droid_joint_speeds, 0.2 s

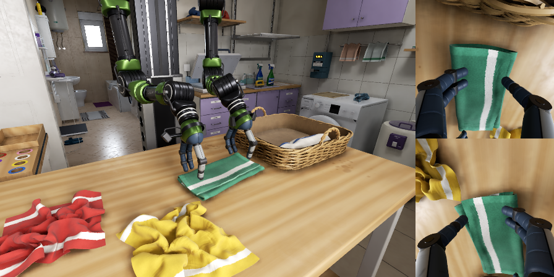R joints -10 7 90 -11 -50 -166, 603 -145 942, 13 0 -99, -99 1 -13, 63, tips 0 -39 146, 12 38 147, -12 44 147. L joints -24 9 88 -26 -60 -142, 575 53 944, 9 2 -100, 99 14 9, 59, tips 0 39 146, 12 -37 147, -12 -37 147. Torso joints 777. Base. Camera 1112 -398 1263, -80 47 -36, 51 86 0

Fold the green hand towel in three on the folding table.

[-0.04, -0.02, -0.01, 0.02, 0.11, -0.02, 0.54, 0.000, 0.028, -0.006, 0.000, -0.027, -0.005, 0.000, 0.019, 0.000, -0.05, -0.09, 0.00, -0.24, 0.20, 0.20, 0.53, 0.000, 0.000, 0.000, 0.000, 0.000, 0.000, 0.000, 0.000, 0.000, 0.000, 0.000, 0.000, 0.00]
